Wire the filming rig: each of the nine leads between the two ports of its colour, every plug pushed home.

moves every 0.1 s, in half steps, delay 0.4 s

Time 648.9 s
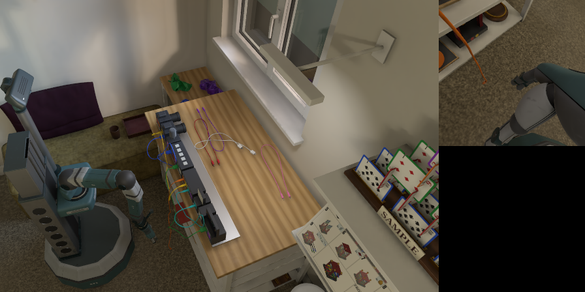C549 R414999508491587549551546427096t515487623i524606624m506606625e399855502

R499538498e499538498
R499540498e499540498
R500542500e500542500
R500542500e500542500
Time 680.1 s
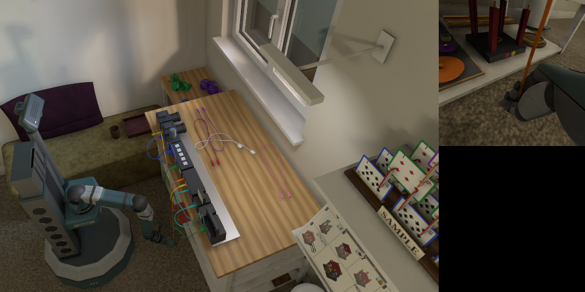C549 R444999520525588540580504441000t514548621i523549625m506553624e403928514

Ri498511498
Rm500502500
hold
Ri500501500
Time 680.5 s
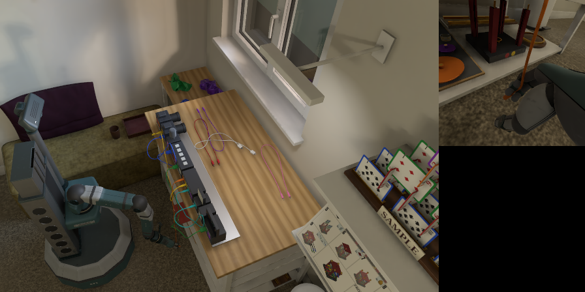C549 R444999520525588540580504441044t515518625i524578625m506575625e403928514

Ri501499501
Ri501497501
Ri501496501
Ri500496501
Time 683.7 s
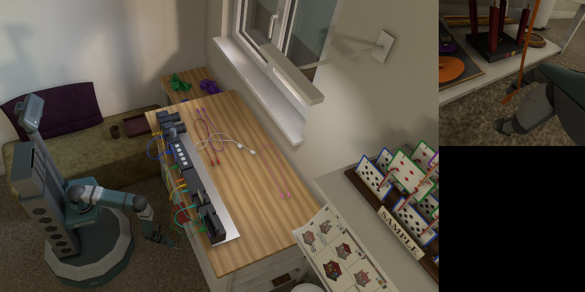C549 R444999520525588540580504441066t515515625i524577625m504615624e403928514

hold
hold
hold
hold
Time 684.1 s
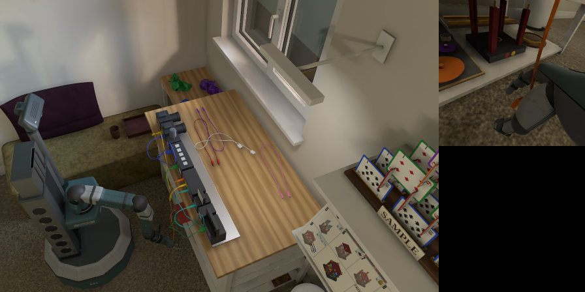C549 R444999520525588540580504441066t515515625i524577625m504615624e403928514

hold
hold
hold
hold
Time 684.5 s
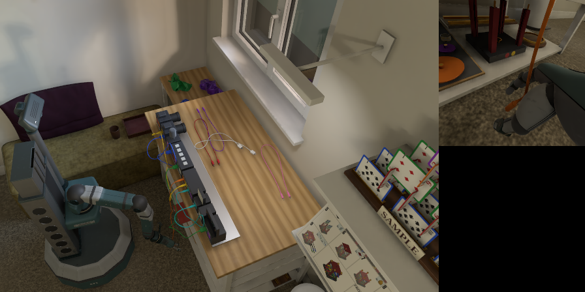C549 R444999520525588540580504441066t515515625i524577625m504615624e403928514

hold
hold
hold
hold
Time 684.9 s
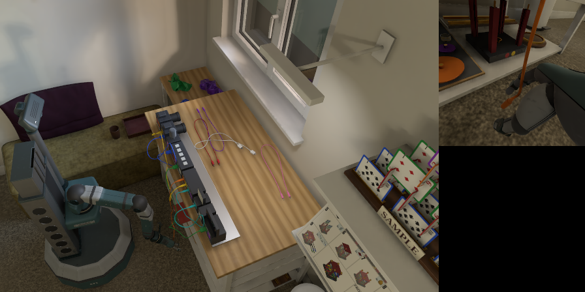C549 R444999520525588540580504441066t515515625i524577625m504615624e403928514

hold
hold
hold
R498496494502504499500
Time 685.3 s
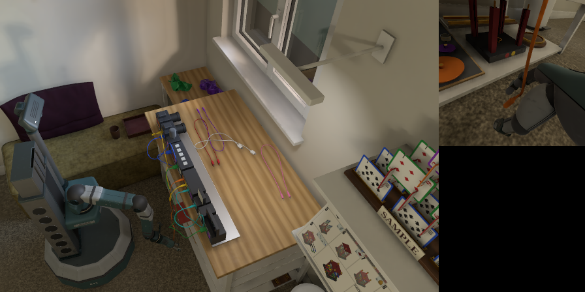C549 R444999520525588540580504441066t515515625i524577625m504615624e403928514

R494490487507510496500
R486482478513520494500
R479478468519528491500
R477476465522530491500
R479476468520530490500
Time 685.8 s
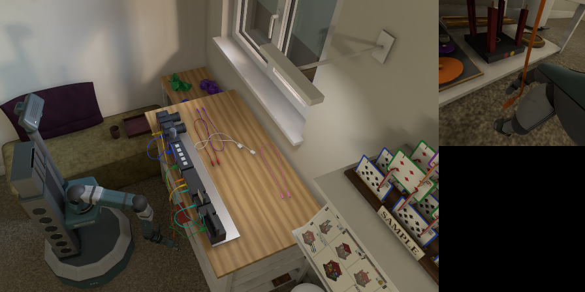C549 R444999519527587541579504439066t515515625i524577625m504615624e403928513

R485482474516522491500
R488488484512514495500
R494494490506508498500
hold
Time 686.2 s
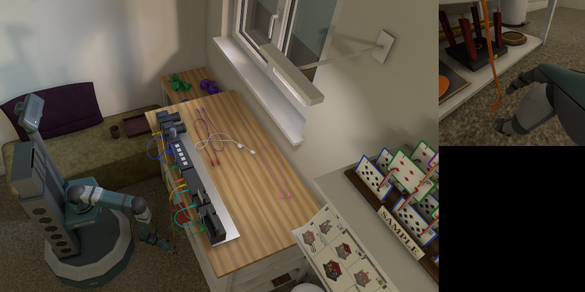C549 R440999514539580545568508427066t515515625i524577625m504615624e403926509

hold
hold
Ri499501501m500499500
Rt500494501i498508502m500482501
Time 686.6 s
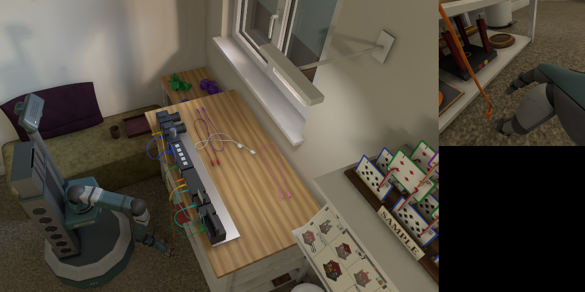C549 R438999510548574547559512420066t515515625i524577625m504615624e403925506

Rt500484501i495519501m500449490
Rt500476499i494523499m501436466
Rt501478498i494520497m502450451
Ri496511497m502477461
hold
Rm500499494
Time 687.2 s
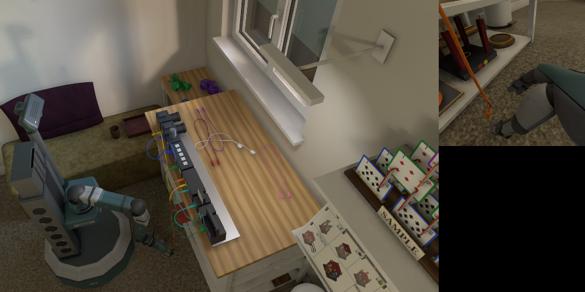C549 R438999510548574547559512420065t515505626i521590627m504580621e403925506

hold
R500504500m500500499
R500518500e500518500
R498534501e500534500
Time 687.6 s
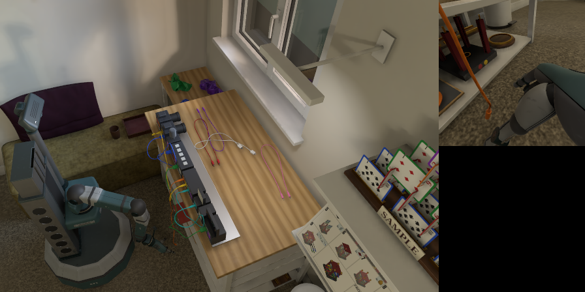C549 R438999510548574547559512420071t516488623i516605624m506544576e403925506

R500544500t499500500e500544500
R500546500e500544500
R500540500e500540500
R500526500e500524500
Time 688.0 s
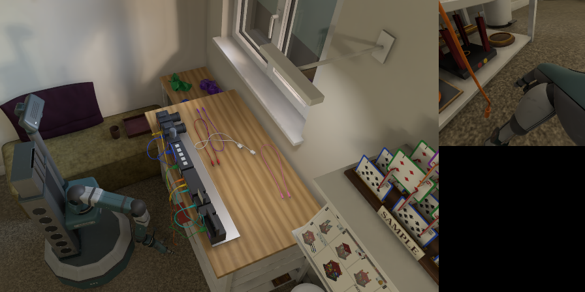C549 R438999510548574547559512420072t516488623i516605624m506544574e403927506

hold
hold
hold
hold
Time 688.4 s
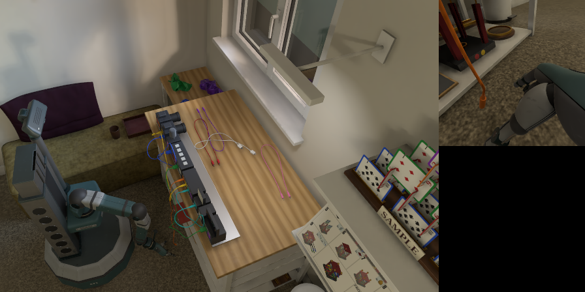C549 R438999510548574547559512420072t515488623i516605624m506544574e403937506

hold
R503500503502500499500t500509501i499491501
R508500506503502495500t500512501i499489501
R512502511508504491500t500512501i500488501
R516504515509504486500t500510498i500487492
R519504518511506485500t500511492i500487487
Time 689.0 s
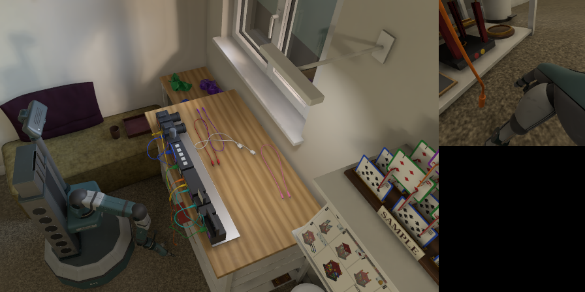C549 R438999510548574547559512420072t515488623i516605624m506544574e403938506

R520504520514506482500t501513484i501488483
R520504520515506481500t500510485i501490489
R519504518515506481500t501511489i502490495
R517504517519508476500t501511495i501490499
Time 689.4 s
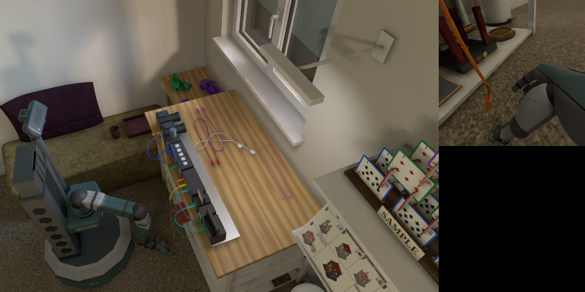C549 R441999512554569549558512419051t515501624i515590624m506544574e402941508

R515504514522508470500t501510498i501490500
R511504509523510466500t501510500i500495500
R507504505523508466500t500504500i500499499
R503502503519506473500t499497500i500498499m500500499
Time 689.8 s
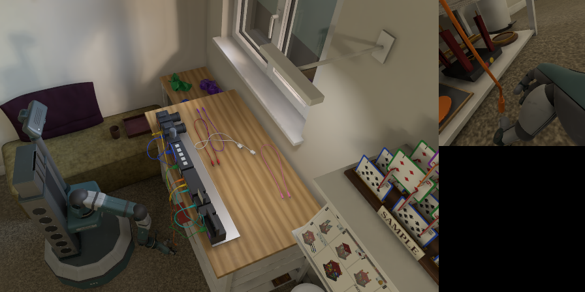C549 R446999517564556553556513418028t516516608i516574608m506544574e401948511

R501502502513504481500t500498500i500498500m500499500
Rt500501500m500500501
R500500500503500497500t501504500m500500501
Rt500502500
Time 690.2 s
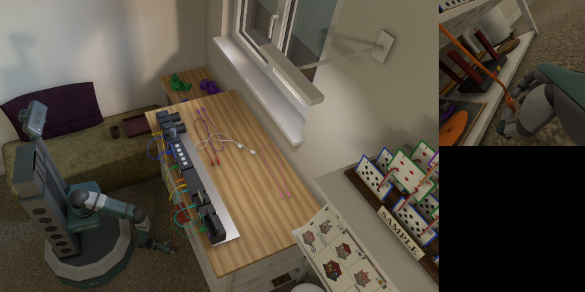C549 R449999519578530556554515417012t517528607i517566608m506544574e396962513

R500500500500500500500t500502499i500497499m500500499
Rt500502500i500499500m500500499
Rt500501499i500498499
Rt500503500i500499500m500500501
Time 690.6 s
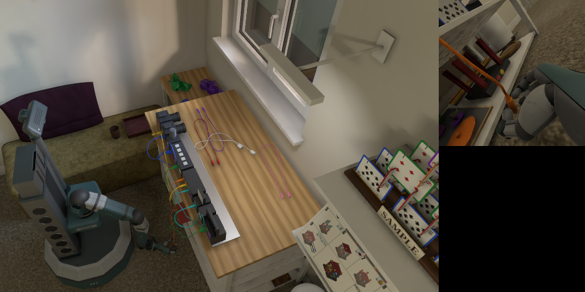C549 R449999519581519556554515417012t517527607i517565608m506543575e394966514

R497500500t500501499i500498499m500501500
R496500498t501502500i500499500m500500501
Ri500498500m500500499
Ri500500501m500500501
Rt500501500i500498500m500500499
Ri500501500m500500501
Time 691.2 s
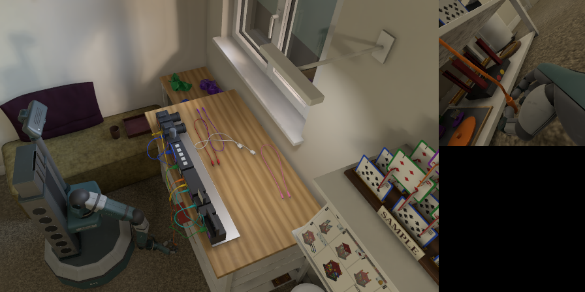C549 R449999519581519556554515417007t517531606i518563607m506543574e394966514

Ri500500499
Ri500501500
Rt500504500i501495500
R498500501
Rt500504500
R500498503i500495500
Rt500499499i500499499m500500499
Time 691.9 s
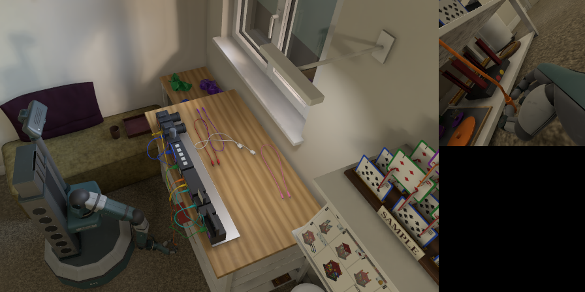C549 R449999519581519556554515417005t518532606i518562607m506543574e394966514

R500500500t500501498i500497498m500500497
hold
Rt500504499i500497499m500500497
Rm500500497
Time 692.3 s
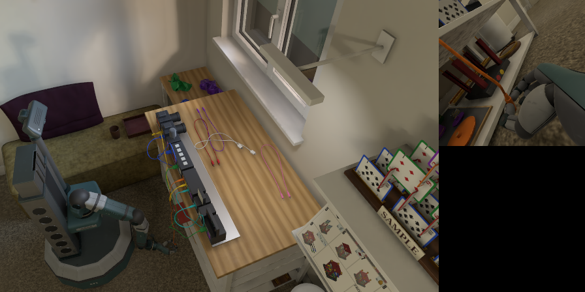C549 R448999519581519556554515417000t518536606i519558608m506543574e394966514

Ri501496499m500500497
Rm500500497
Rm500500497
Rt501504498m500500497
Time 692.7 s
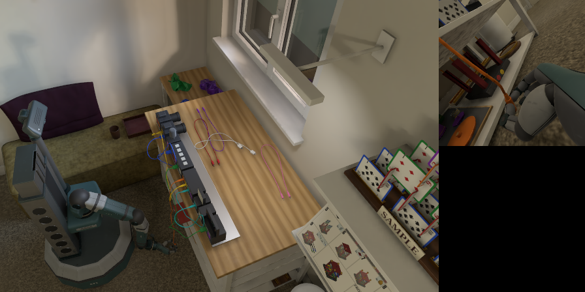C549 R448999519581519556554515417000t518535606i519557607m506543572e394966514

hold
Rt500503498m500500498
Rt500501500i500499500m500500501
Rt500499500i500501500
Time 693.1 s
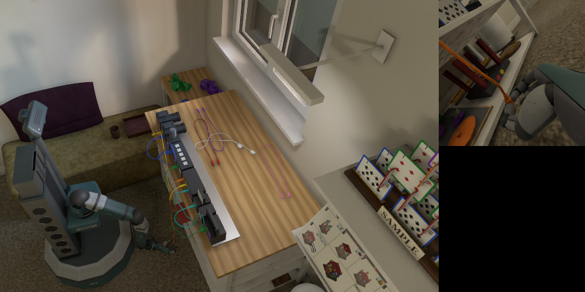C549 R448999519581519556554515417000t518535606i519557608m507543568e394966514

Rt500496501i500504500
hold
Rt500497500
Rt500500499i499502500m500500503
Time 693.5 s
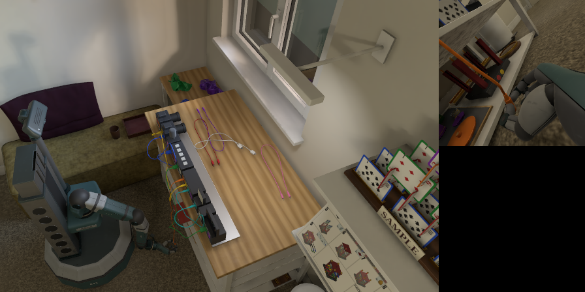C549 R448999519581519556554515417000t518535606i519557608m507543566e394966514

R501498502m500500505
Rt500501500m500500506
hold
R500498500
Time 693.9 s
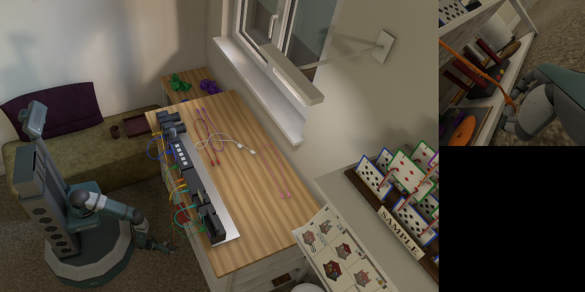C549 R448999519581519556554515417005t518532607i519560608m506543567e394966514

Rm500500501
hold
hold
Rt500505500i501494500
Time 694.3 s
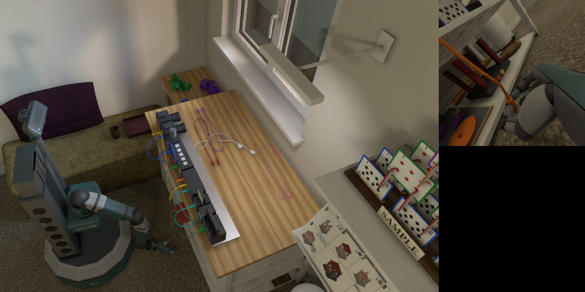C549 R449999520581519556554515417005t518532606i518562608m507543573e394966514

hold
Ri501494499
Rt500498500i500499499
Rt500500498i500497497m500500499
Rt501503497i501496497m500500497
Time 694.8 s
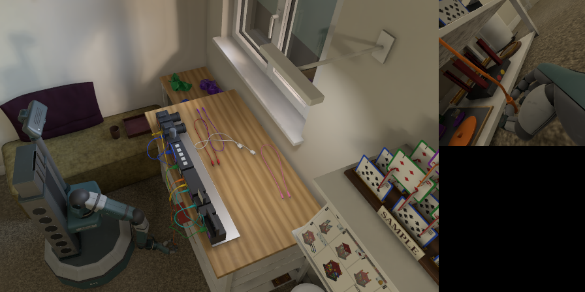C549 R449999520581519556554515417002t518534607i518559609m507543574e394966514

hold
Rm500500497
Ri500496499m500500497
Rm500500497
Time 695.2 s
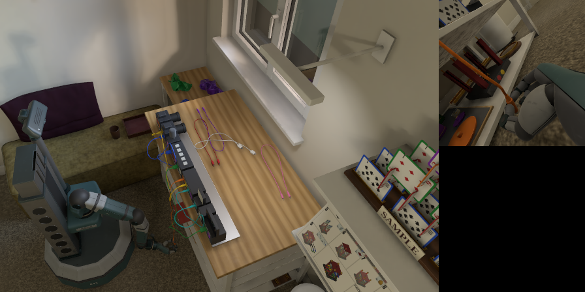C549 R449999520581519556554515417001t518534606i519557608m507543573e394966514

Rt500504499m500500497
hold
Rm500500497
hold
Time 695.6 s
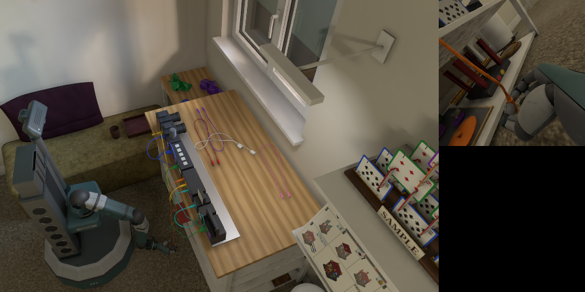C549 R449999520581519556554515417000t518535605i519557608m507543569e394966514

hold
Rt501507497i502493496m500501498
Rt501511494i502489493
Rt501512494i502488493
